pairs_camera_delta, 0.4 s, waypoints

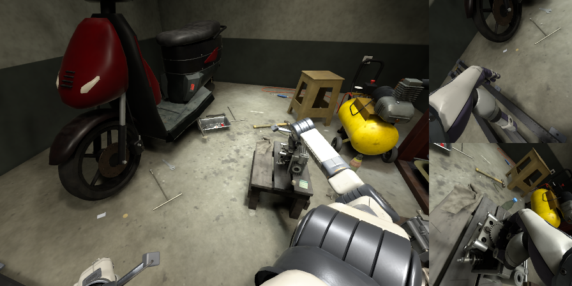R 373 32 884, 7 77 63, 37 -61 70, 0, tips 17 34 106, 19 55 108, 6 43 72, -10 41 64, -21 39 58. L -238 351 435, 0 81 59, 69 43 -58, 96, tips 15 12 123, 21 -106 124, 4 -106 125, -13 -107 122, -28 -104 102. Base. Camera 887, 0 -81 -59

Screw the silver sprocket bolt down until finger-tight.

R: position x=+0 y=+2 z=-1 rotation rx=+2.3 ry=+24.0 rz=+19.6 thumb thumb_x=+0 thumb_y=+2 thumb_z=-1 index index_x=+0 index_y=-2 index_z=-1 middle middle_x=+0 middle_y=+0 middle_z=-4 ring ring_x=+0 ring_y=+0 ring_z=-3 little little_x=+0 little_y=+1 little_z=-3 | base forward=+0 left=+0 turn_left=+0.0
